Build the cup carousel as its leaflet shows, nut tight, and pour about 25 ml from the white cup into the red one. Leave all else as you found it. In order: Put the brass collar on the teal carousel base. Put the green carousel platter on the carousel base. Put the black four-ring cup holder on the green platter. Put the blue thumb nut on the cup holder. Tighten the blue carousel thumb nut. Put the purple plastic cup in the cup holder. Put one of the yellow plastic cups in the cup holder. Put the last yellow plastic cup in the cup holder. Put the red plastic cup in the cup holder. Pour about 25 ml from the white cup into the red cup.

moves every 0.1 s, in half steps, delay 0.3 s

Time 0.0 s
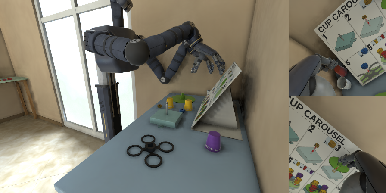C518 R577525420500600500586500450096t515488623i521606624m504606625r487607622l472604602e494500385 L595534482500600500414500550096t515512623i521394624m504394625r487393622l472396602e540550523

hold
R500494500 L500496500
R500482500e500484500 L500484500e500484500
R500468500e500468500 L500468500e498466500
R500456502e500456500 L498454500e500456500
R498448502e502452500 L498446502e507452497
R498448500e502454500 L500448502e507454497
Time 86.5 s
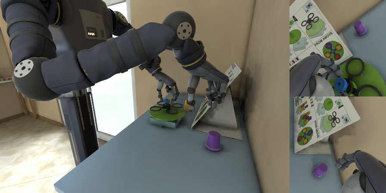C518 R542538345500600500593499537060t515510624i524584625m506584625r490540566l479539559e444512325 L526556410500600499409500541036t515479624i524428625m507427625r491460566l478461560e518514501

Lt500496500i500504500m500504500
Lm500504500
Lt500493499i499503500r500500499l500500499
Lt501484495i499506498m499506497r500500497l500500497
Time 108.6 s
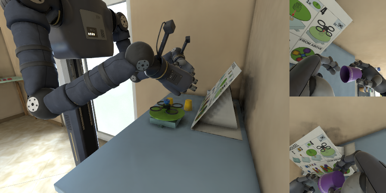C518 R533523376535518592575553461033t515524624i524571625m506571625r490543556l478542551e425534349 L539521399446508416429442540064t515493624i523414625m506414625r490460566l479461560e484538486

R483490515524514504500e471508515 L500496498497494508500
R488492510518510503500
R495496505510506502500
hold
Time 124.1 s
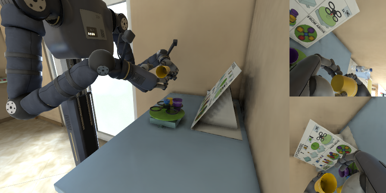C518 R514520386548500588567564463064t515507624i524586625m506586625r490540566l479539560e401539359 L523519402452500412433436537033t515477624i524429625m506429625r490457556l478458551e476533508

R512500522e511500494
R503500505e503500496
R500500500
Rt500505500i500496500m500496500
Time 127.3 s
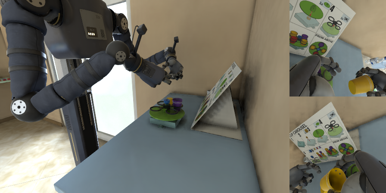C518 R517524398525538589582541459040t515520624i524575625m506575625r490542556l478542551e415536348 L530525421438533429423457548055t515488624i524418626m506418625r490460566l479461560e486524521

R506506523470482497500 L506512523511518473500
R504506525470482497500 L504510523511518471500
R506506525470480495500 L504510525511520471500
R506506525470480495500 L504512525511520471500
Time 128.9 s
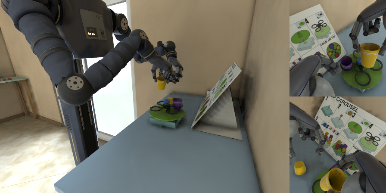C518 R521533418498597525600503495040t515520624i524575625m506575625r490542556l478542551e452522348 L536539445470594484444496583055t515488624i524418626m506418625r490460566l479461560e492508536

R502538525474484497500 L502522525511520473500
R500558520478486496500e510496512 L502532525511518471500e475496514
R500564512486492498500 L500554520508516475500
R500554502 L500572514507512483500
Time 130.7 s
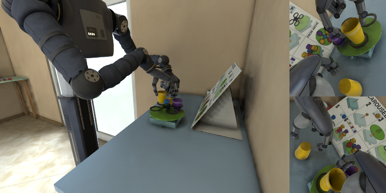C518 R522554424500600499600500510040t515520624i524575625m506575625r490542556l478542551e456522353 L538566453500600500463500593055t515488624i524418626m506418625r490460566l479461560e481510538

R500516500 L500516500
R500506500
hold
Rt502508499i499495500r500501500 Lt500496500i500504500m500504500
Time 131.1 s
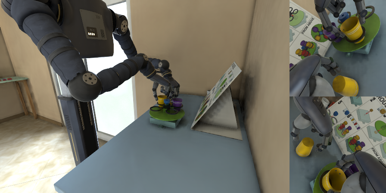C518 R522560424500600499600500510040t515520624i524575625m506575625r490542556l478542551e454523354 L538571453500600500463500593055t515488624i524418626m506418625r490460566l479461560e480512537

Rt501503500i500498500m500499500 Lt500488500i500512500m500512500
Rt500499500i500501500m500501500r500499500 Lm500512500
Rt499498500i500502500m500502500r500499500 Lt500497500i499502500m500501500
Rt499497500i500503500m500504500 Lt500492499i499503499m500503499r500500498l500499498
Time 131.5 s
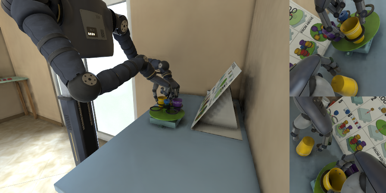C518 R522560424500600499600500510041t516519624i524576625m506575625r490542556l478542551e454523354 L538571453500600500463500593051t516487625i524420626m506420625r490460566l479461560e480512537

Rt500496500i500504500m500505500 Lt500487497i499506499m500505498r500500497l501500497
Rt500492500i500507500m500507500r500500503l500498504 Lt501485497i499508499m500508498r500500497l501499497
Ri500505500r500499504l500499503 Li499508499m500507498r500500497l501499497
Rr500499507l501498506 Lt501487497i499508498m500508498r500500497
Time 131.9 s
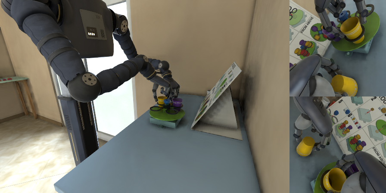C518 R522560424500600500600500510047t515517624i524578625m506578625r490542556l478542551e454523354 L538571453500600500463500593035t515477624i523428625m506428625r490460565l478461559e480512537

Ri500501500l501499504 Lr500500497l500500498
R500496500t500498500i500503500m500503500r500500504l500500503 L500496500t501488497m499506498r500500497l500500498
R500476500t500498500r500500502l500500502 L500478500i500506499m499506499l500500498
R500452498502500498500i500502500r500500502e516486493 L498452500t501488498m500505499r500499497l500499498e505486509
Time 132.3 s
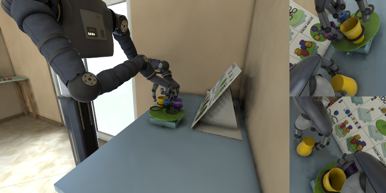C518 R522560424500600500600500510059t515510624i524584625m506584625r490540562l478540556e454523354 L538571453500600500463500593032t515476624i523429625m507429625r490460561l479460555e480512537

R497432491508504499500e515484486 L498424500l500499498e511478516
R497422483516508503500l501500501e509488483 L498408498500498502500t501489498i499506499
R496434477522514504500e493496481 L498412487496492511500t501490498r500499499l500499499
R495456471528516505500 L498424475492486523500t501491498i499505499m500505499
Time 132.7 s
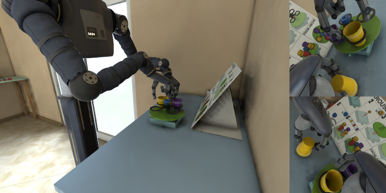C518 R522550423500600502600499508064t515508624i524586625m507586625r490540565l478539559e456521352 L538561453500600500463500593032t515477624i524429625m506429625r490459557l478459552e482509539

R495474469530518505500 L495446471489484527500t501492498m500504499r499499499
R495482469530518505500 L495464469489482529500i499504499r499499499
R493484470530518505500 L495476469489480529500t500493499
R493486470532520504500 L495482471489480529500t500491498r500499500
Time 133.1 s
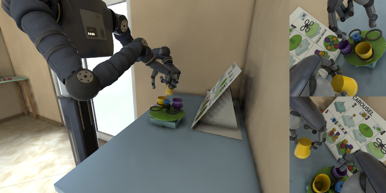C518 R521539418498598522600502497064t515508624i524586625m507586625r490540566l479539559e452522347 L536545449487599494455500589033t515477624i524429625m507429625r490458556l478458551e488506538

R493488470532520504500 L493484470489480529500t501490498i499505499
R493488470530518505500 L493484470489480529500t501489498m500505498
R493488470530518505500 L493486470489482529500
R493488470530518505500 L495486471489482529500
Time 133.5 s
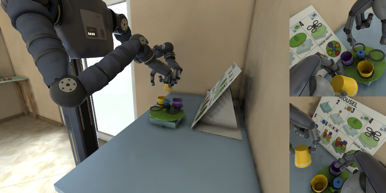C518 R519536412500590544598508483064t515508624i524586625m507586625r490540566l479539559e443526343 L534540442468593482442496581033t515477624i523429625m507429625r490458556l478458551e491510534

R493488470530518503500 L493486470489480529500i500506499
R493488470532518504500 L493486470489480529500
R493488472532518506500 L493484470489480527500
R493488472530518505500 L493484470489480527500
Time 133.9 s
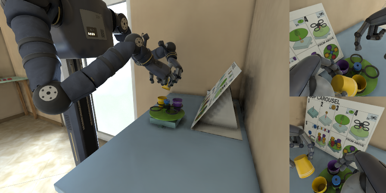C518 R518533407504579561595516474064t515508624i524586625m507586625r490540566l479539559e433528341 L533537436453583470434489574033t516477624i523429625m507429625r490457556l478458551e492514529

R493490472530518503500 L493486470489482529500
R491490472530518503500 L493488470489482529500
R491488472532520506500 L491486472489480527500
R493488472532520506500 L491486472489480527500
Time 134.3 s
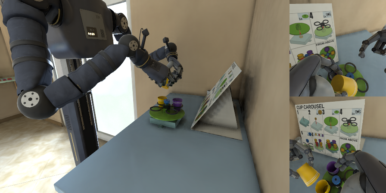C518 R517529401512561579590527465064t515508624i524586625m507586625r490540566l479539559e423531340 L531533427441567454426479564032t516477624i524430625m507429625r490457556l478458551e491519524

R492490474530518503500 L491486470489480529500
R492490474530518503500 L491486470489480529500
R493490472530518505500 L489486470489482529500
R490490474530518505500 L489488470489482529500e478524474
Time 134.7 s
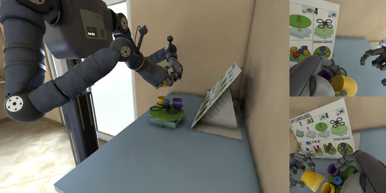C518 R516526395522542588583539460064t515508624i524586625m507586625r490540566l479539559e414533341 L529529420437549440423467554032t516477624i524430625m507429625r490457556l478458551e489523520

R490490476532518504500 L489488470489480527500e476526473
R490490476532518504500 L489486472489480527500e476522477
R492488476530518505500 L489486472489480529500
R494488477528518505500 L489488470489480529500
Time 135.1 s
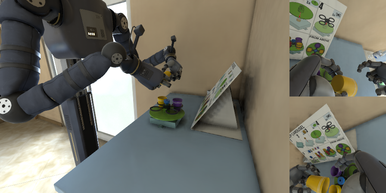C518 R514523389534521592576552460064t515508624i524586625m507586625r490540566l479539559e406534344 L526525413438530427424455546032t516477624i524430625m507429625r490457556l478458551e485528515

R493492481524514504500 L489488470489482529500
R495494485518510501500e481500507 L489486472489482527500
R497498493510506500500 L490490476492484521500
L493492483493488515500
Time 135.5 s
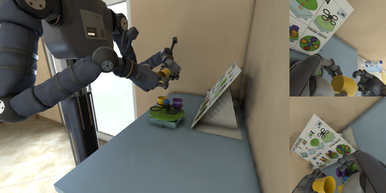C518 R513520384545504589569562463064t515508624i524586625m507586625r490540566l479539559e400535348 L524522406445511417429442540032t516477624i524430625m507429625r490457556l478458551e479532509

R500500500 L497496491496494510500
hold
L500500500
hold
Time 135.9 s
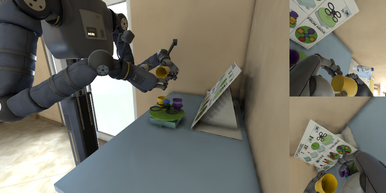C518 R513520383547500588568564464064t515508624i524586625m507586625r490540566l479539559e398535349 L523519402452500412432436537032t516477624i524430625m507429625r490457556l478458551e475535506

R501500504
R511500520502502500500 L500500500
R520500536
R525500543
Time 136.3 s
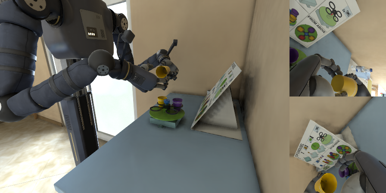C518 R513520383547500588568564464064t515508624i524586625m507586625r490540566l479539559e398535349 L523519402452500412433435536032t516477624i524430625m507429625r490457556l478458551e475535506

R521500540
R512500522
hold
hold
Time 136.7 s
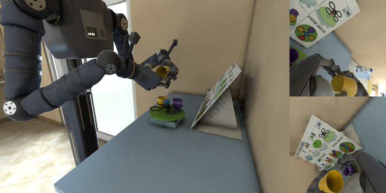C518 R518520393548499588567564464064t515508624i524586625m507586625r490540566l479539559e404538355 L523520402452500412433435536032t516477624i524430625m507429625r490457556l478458551e475535505

Rt500505500i500496500m500496500
Rt500513500i500488500m500488500
Ri500488500
Rt500503500i500499500m500499500
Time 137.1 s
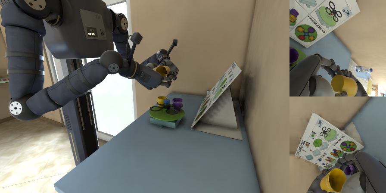C518 R518520392548499588567564464063t515508624i524586625m507586625r490540566l479539559e404538356 L523519402452500412433436536032t516477624i524430625m507429625r490457556l478458551e475535506

R500500500t500506499i500499499m500499499r500500498l500500499
Rt501511498i499496499m500497499r500500497l500500497
Rt501514498i499493499m500493499
Rt501513498i499493500m500494500r500500497l501500497 Lt502490498i499505499m499504499
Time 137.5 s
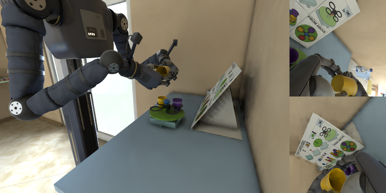C518 R518520393548499588567564464046t515517624i524578625m507578625r490540565l479539559e404538356 L523519402452500412433436536032t516477624i524429625m507429625r490457556l478458551e475535506

Rt501513498m500494499r500500497l501501498 Lt501493498i499504499m500503499
R500500500t501514498i500493499l501501498 Lt500498500i500501500m500501500
Rr500500497l500500498 Lt500501500i500499500m501499500
Rt500512498l500500498 Lt500502500i500498500m500498500
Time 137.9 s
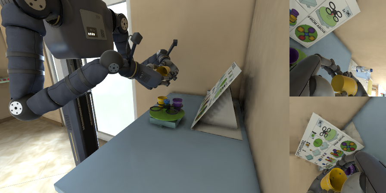C518 R518520393548499588567564464040t515520624i523575625m506575625r490540562l479540555e404538356 L523520402452500412433436536033t516477624i524429625m506429625r490457556l478458551e475535505

Rt500511498i499495499m500496499r500501497l500500498 Lt500503500i500497500m500497500
Rt500510498l500501498 Lt500504500i500496500m500496500
Ri499496499r500501498 Lt500507500i500494500m500493500r500501502l500502503
Rr500501498l500501499 Lt499505500m500495500r500502506l500501503
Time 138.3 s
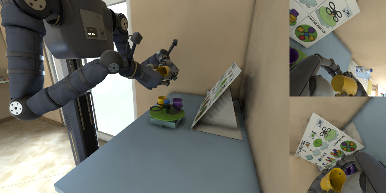C518 R518520393548499588567564464040t515520624i524575625m507575625r490541558l479540553e404538356 L523519402452500412433436536038t516480624i524426625m507426625r490457556l478458551e475535506

Rl500501499 Lr500500505l500501504
Rt501511498i499494500r500501499 Lr500501503
R498500498t501512498r499501499 L501500504t500504500i500497500m500497500r500500502l501502504
R493500484496498501500m500495499 L513500521r500500502
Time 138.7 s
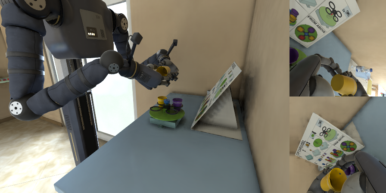C518 R518520393548499588567564464041t515520624i524576625m507575625r490542556l478541551e404538356 L523519402452500412433436536049t515485624i524421625m507421625r490459561l478459554e475535506

R488502474489498502500 L525500541502500498500t501500500i500501500m500501500r500500502l501501503
R495504481479494502500t501511498r500501500 L541502558510504492500t500498500i500502500r500500502
R505508497471490505500 L553506568517508485500r500500502
R511508504466488506500t501510498i500495499 L559508567522508479500r500500502
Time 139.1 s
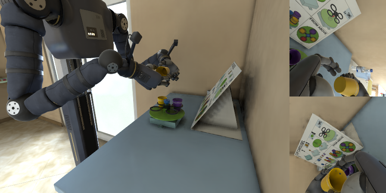C518 R517520389547503588567563462040t515520624i524576626m507575625r490542556l478542551e404537353 L526519407452501412432436536054t515488624i524419625m507418625r490459563l479461558e476533509

R513508504466488506500m500496499 L557508559526510478500r500501501
R511506504466488506500t501509499 L553508554528510477500r500501501
R511506506464488506500i499495499 L552508552528510477500
R511506508464488506500t501510498 L552508552527510476500e541466519
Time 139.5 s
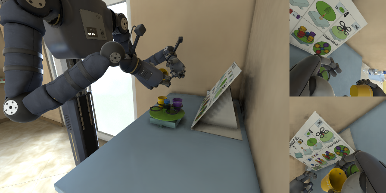C518 R518523390540525588568556453040t515520624i524576625m507575625r490543556l478542551e411535346 L538522421448522417426440530050t515486624i524421625m507421625r490459566l479461559e486525518

R513508508466490506500 L552508552527510476500
R513508508466490506500 L552510552528510477500
R511506508466488506500 L552510552528510477500
R511508508466488506500t501511498i499494499m499495499 L550510551527510476500
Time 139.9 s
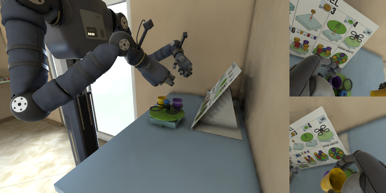C518 R520525391531550581570546446040t515520624i524576625m507575625r490543556l478542551e422532342 L549525433449547428418448525050t515486624i524421625m507421625r490460566l479461559e495517523

R513508508464488506500t501512498 L550508551527510476500
R513508508464488506500 L550508551528510477500
R511508508466488506500 L550510551528508477500
R510508510466488506500 L550512549527510476500
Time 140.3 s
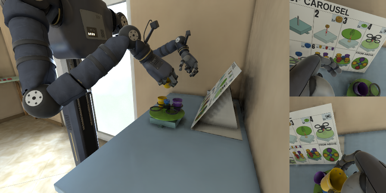C518 R523528392521571568574534442040t515520624i524576625m506575625r490543556l478542551e433528340 L561528445454569445411459522050t515486624i524421625m507421625r490460566l479461559e502509528

R512508510466488506500 L550510549527510476500
R512508512466488506500e552468495 L550510551528510477500
R510510510464490506500e555456485 L550512551528510477500
R510510510464490506500e552460493 L548512549527510474500
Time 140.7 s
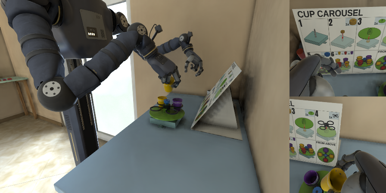C518 R525530393512587549578522441040t515520624i523576625m506575625r490543556l478542551e444523341 L572531458465586464407470521050t515486624i524421625m507421625r490460566l479461559e506503530

R512510510466488506500e547470508 L548512549527508474500
R510514510466488506500e542476516 L548512551527508476500
R510520510467488504500 L548514551527510476500
R510540510471490505500 L550514549528510477500
